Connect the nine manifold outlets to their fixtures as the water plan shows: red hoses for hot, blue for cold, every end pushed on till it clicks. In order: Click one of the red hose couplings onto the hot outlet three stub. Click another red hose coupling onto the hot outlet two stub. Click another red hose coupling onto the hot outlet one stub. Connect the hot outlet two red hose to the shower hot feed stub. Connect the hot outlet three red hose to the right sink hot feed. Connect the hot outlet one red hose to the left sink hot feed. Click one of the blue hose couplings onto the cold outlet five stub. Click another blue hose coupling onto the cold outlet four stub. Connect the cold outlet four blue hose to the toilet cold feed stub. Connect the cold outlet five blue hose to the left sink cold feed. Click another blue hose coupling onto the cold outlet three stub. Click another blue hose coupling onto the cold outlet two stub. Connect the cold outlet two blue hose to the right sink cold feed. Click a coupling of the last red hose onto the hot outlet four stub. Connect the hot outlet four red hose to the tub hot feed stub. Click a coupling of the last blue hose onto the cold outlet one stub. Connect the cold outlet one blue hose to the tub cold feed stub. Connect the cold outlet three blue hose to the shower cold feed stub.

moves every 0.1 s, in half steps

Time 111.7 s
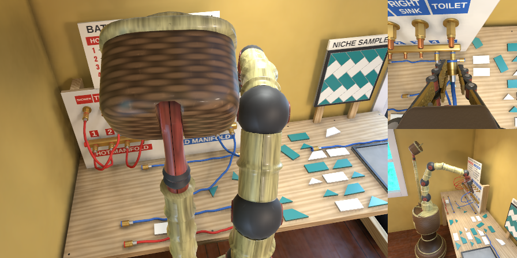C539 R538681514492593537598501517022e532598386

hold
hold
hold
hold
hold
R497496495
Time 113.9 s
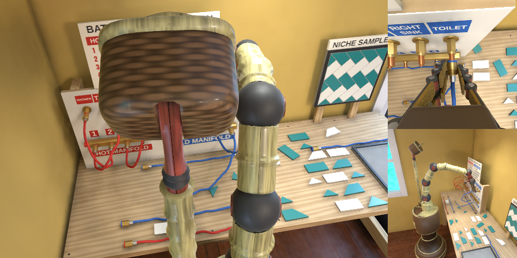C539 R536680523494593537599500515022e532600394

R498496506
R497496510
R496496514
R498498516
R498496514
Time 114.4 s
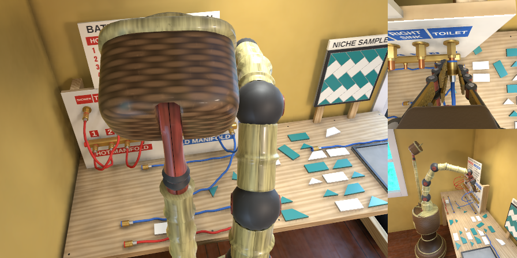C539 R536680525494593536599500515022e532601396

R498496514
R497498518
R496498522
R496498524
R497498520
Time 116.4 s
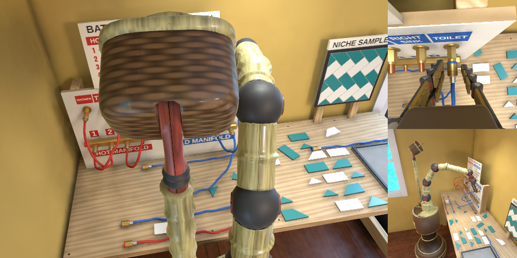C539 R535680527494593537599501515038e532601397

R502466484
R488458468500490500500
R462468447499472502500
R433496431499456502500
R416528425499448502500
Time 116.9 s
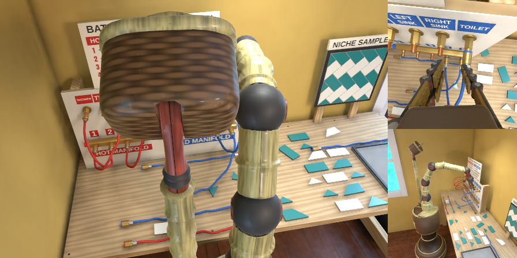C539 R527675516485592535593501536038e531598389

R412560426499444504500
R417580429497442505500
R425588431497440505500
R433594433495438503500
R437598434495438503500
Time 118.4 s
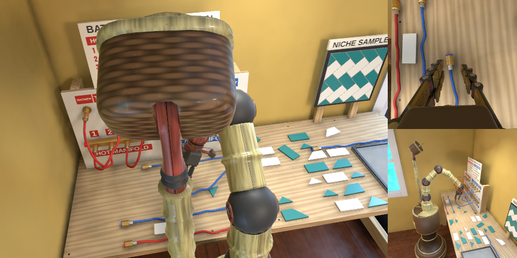C539 R477745470464592482481511597038e519611405

R482538483
R492520492500496500500
hold
hold
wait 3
R504498499
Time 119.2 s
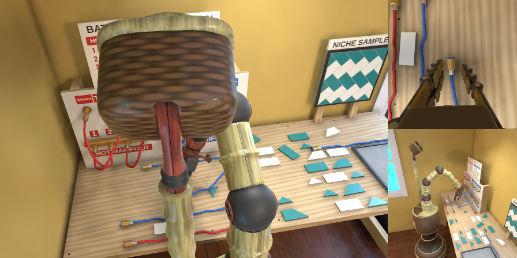C539 R475750468465592481478512597038e517613408

hold
hold
R502496501
hold
hold
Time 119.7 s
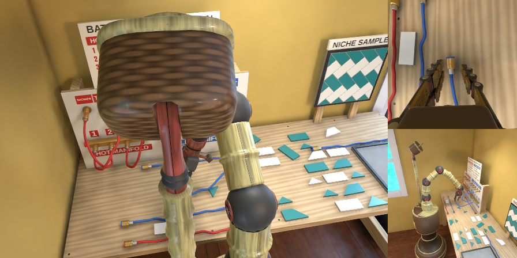C539 R475750468465592481478512597038e517613408

R500508494
R496518491
R495524488499498502500
R494522492
R494520492
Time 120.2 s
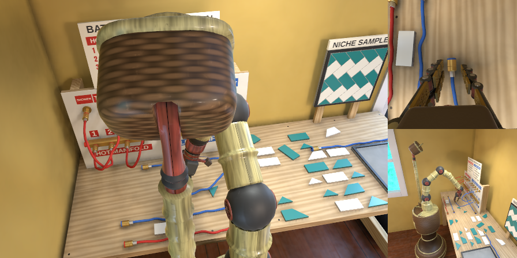C539 R474754467465591480477512597038e516615410

R494520492
R496518493500500500500
R497514495
R497508497
R499504498500500500462
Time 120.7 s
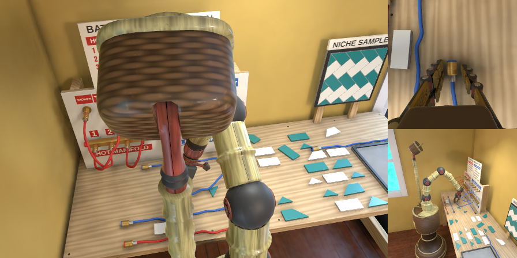C539 R472759466465591480477512597038e515617412

hold
hold
hold
hold
hold
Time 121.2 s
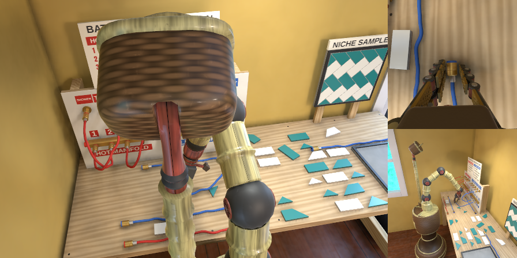C539 R472759466465591480477512597027e514617412

hold
hold
hold
hold
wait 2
R509478504502510501500
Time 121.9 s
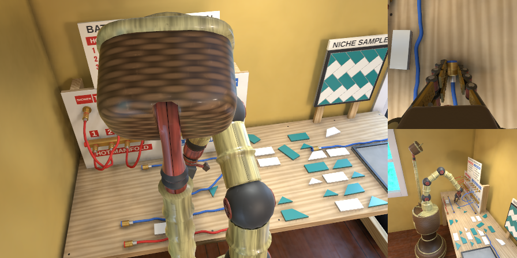C539 R472759466465591480477512597022e514617412

R517454513502524501500
R529426524504538501500
R539410535504548501500
R543398550504556501500
R544390561504562499500
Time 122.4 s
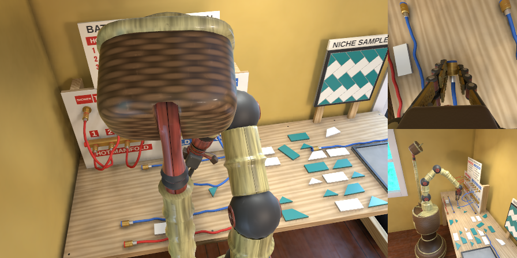C539 R479742473460591496511509599022e521608399

R543390565503566497500
R543388567503566497500
R543388567505566497500
R543388565505568497500
R544386563505568497500
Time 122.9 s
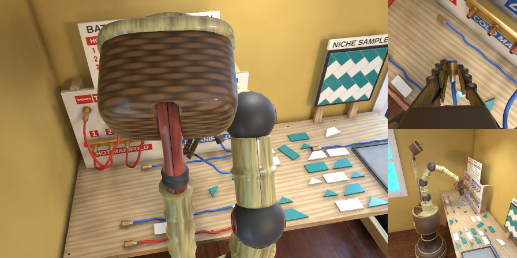C539 R490714490467592521564506577022e526600384

R545384559503566497500
R547384558503564495500
R548388556503562495500
R540404552503554497500
R532424543501546496500
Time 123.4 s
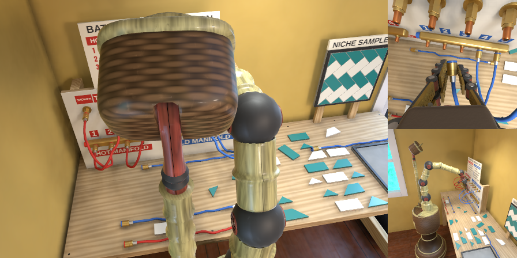C539 R501689503484592536593502536022e526597379

R520452534501532496500
R510474523501520498500
R503488511
hold
hold
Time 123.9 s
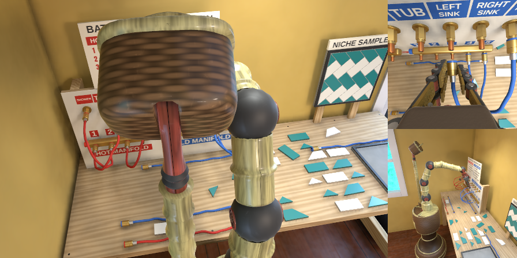C539 R504680510493592538599501516022e525597381

hold
hold
hold
R499498512500502500500
R496496524
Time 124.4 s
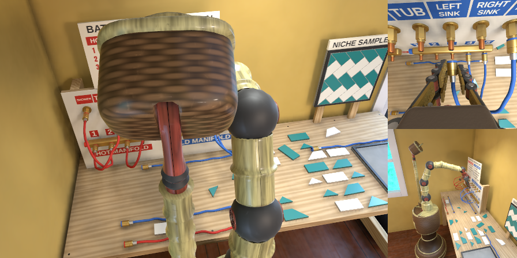C539 R504680511493592539599501516022e525597382

R495498528498502499500
R496496524
R498496516
R499494510
R500496506502500501500
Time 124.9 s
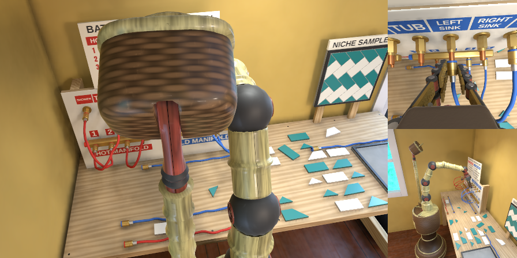C539 R503680517494592538599501515022e524598388

R500496506
hold
R501498502
hold
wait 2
R501498502
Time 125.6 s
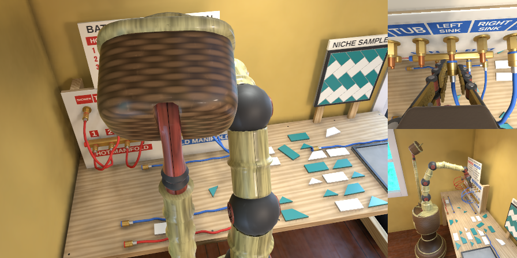C539 R503680518493592538599501515022e524599389

R500498506
R499498510
R500498515
R500498515
R500498515
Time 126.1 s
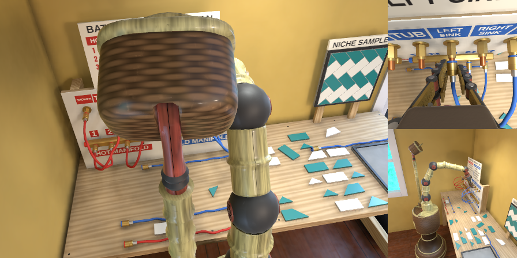C539 R502680519493592537599501515022e524599392

R500498516
R499498520
R498498522
R498498524
R498498522
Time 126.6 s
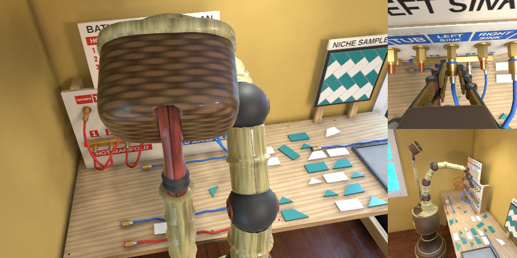C539 R502680522493593536599501515023e523600395

R502498499502500501500
hold
hold
hold
hold
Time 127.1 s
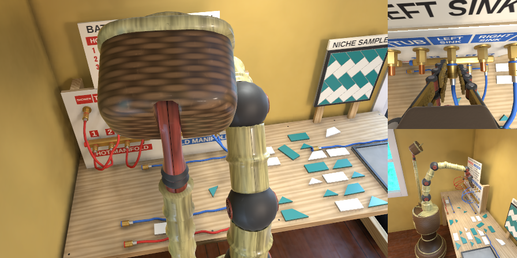C539 R502680522493592537599501515022e523600394

hold
R501496496500500500500
hold
hold
hold
R501496498
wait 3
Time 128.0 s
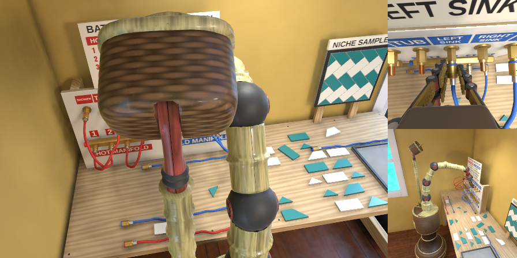C539 R502680522493592538599501515022e523600394

R501496496500500500516
hold
hold
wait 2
R501498498
hold
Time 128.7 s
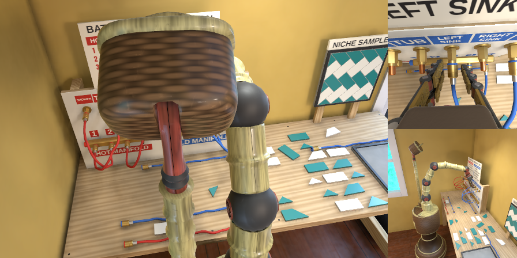C539 R502680522493592538599501515038e523600394

hold
hold
R504484491
R505464481502500499500
R490456460503488497500
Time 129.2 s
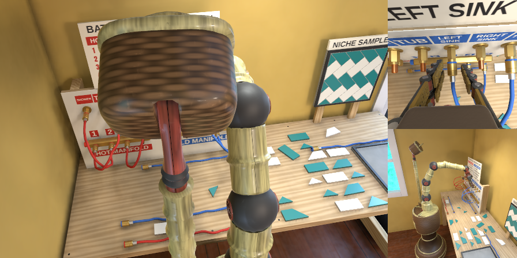C539 R502676520494592538599500516038e523599392

R461466436502470494500
R432502427502454494500
R412540432504442493500
R408576447504438493500
R412596467503440495500
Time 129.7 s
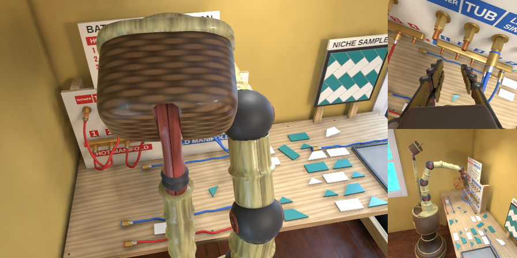C539 R483684505483592536582493557038e523597381

R420608481503446497500
R424612491505450497500
R425612493505454497500
R424612497505460497500
R426614499504464499500
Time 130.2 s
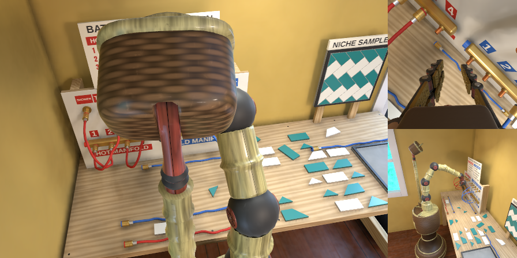C539 R463712504473591530553488584038e516602393

R425614501504468501500
R427612504504474501500
R428614506504478501500
R438604509504484501500
R452590510502488501500
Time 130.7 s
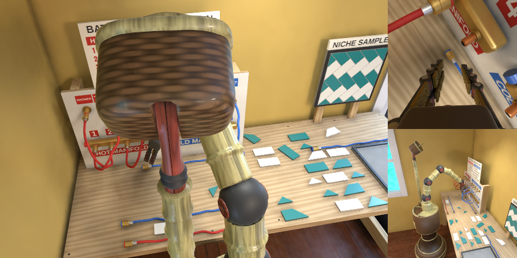C539 R445741506468591526535485592038e505614409

R468562510
R482542506
R493518504
R500506500
hold
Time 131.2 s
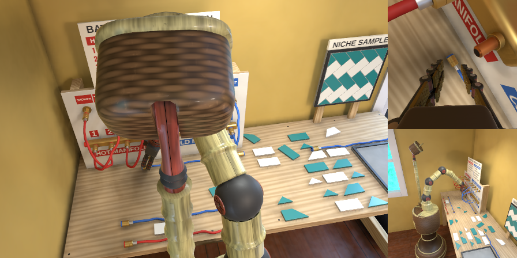C539 R441749507468591526534485593038e500620415

hold
hold
R502500501500498500504
R497506505498496501500
R493516511496492501500
R491522512493490502500
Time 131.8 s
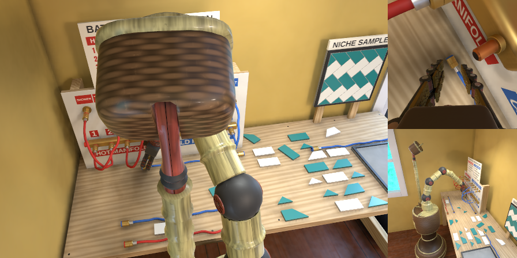C539 R440750508466591524531487594038e500622418

R491524512493490502500
R492522508496494501500
R494522507498496501500
R495518503
R495512503
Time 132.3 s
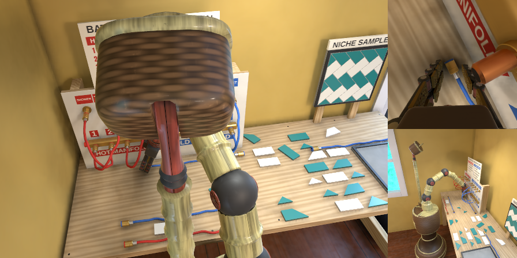C539 R437757511464592518526491596042e497628424

R498508501500500500500
R500506500500500500460
R502502501500500500460
R502502501500500500460
hold
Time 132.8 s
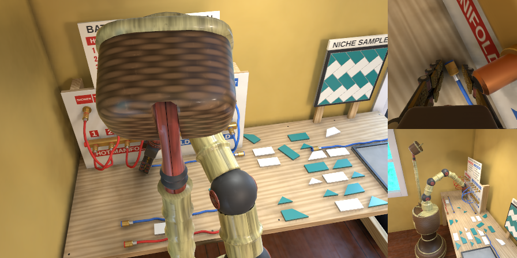C539 R437758511465592517526492596041e497629425

R502502501502500501460
hold
hold
hold
hold
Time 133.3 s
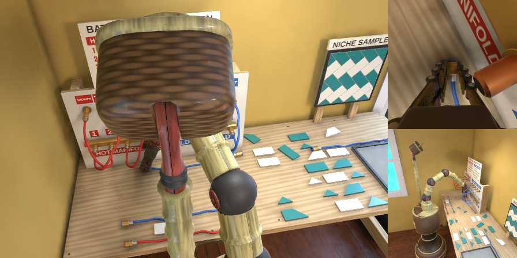C539 R437759511464592518526492596022e497629425

hold
R510478492500502500500
R520456480500506500500
R530426462500508500500
R537412444500510500500
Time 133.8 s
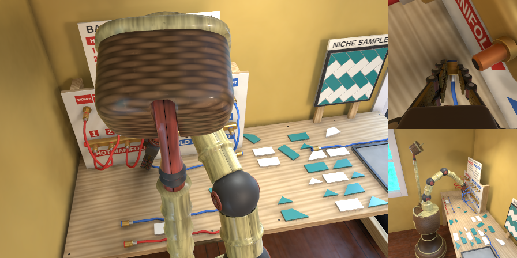C539 R440752508465592519529491595022e500623419

R540398432498510499500
R543396422496510499500
R543392420496510501500
R544394418496512501500
R542390418496514501500
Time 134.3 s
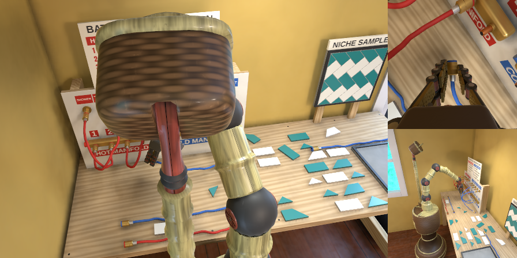C539 R450726489466591522538492592022e512606394

R538390419496514499500
R529382427496516501500
R519378435494520500500
R496372453494522500500
R471370470496522501500
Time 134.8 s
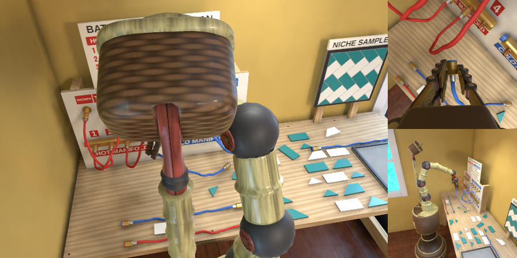C539 R456701472468592524551495586022e524597368

R444374492495520503500
R427382504495520503500
R412390512497516503500
R403396514498514501500
R398402511499510502500
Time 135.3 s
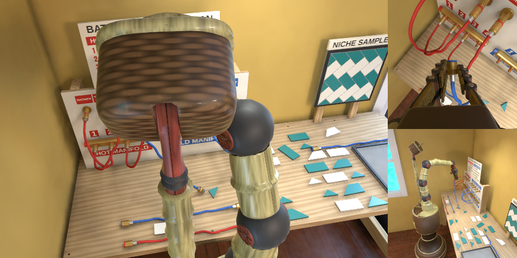C539 R436669472472592527565498576022e520595371

R399410507499508502500
R409424501499506504500
R425442495499506504500
R450464493
R470480490
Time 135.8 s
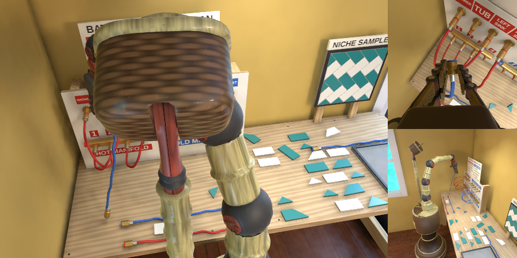C539 R414653472473592527570499572022e508597379

R489490493
R499494496
hold
hold
hold
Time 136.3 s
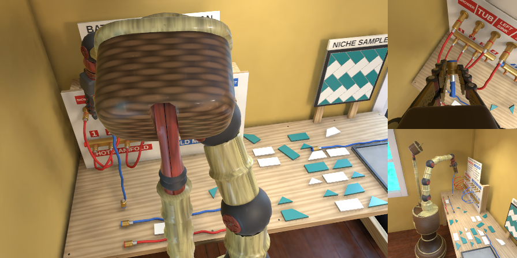C539 R413652472472592528570500572022e507597380

hold
hold
hold
hold
hold
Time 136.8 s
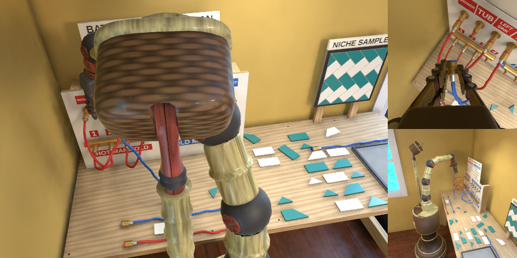C539 R413652472472592528570499572022e507597380

hold
hold
hold
hold
hold
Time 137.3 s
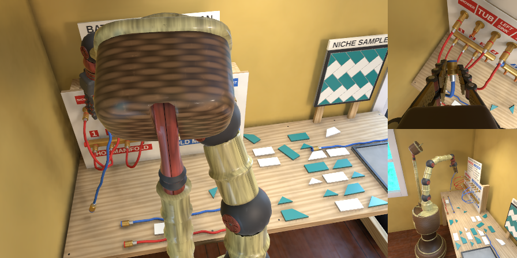C539 R412652472472592528570500572022e507597380

hold
hold
hold
hold
hold
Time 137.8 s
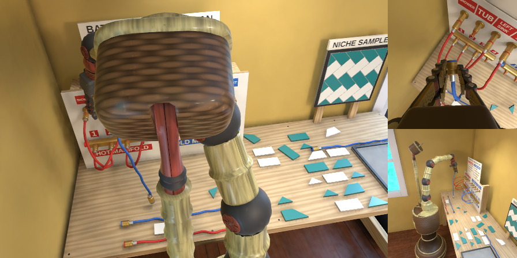C539 R413652472472592528570499572022e507597380

hold
R518510503502504499500
R537526510505506495500
R563540518508510492500
R585544524511514488500
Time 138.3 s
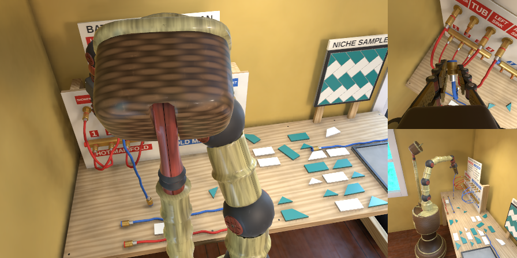C539 R419657474476592532572495569022e510597378

R602548529514516485500
R612552531515518481500
R613556535514520479500
R612560537514522477500
R608564538514522477500
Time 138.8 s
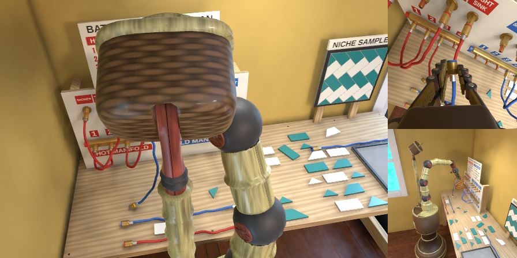C539 R445672482496589545580476555022e516596373

R605568540514522477500
R602572539512522476500
R599576540512522476500
R595582539512520476500
R593584539510520476500
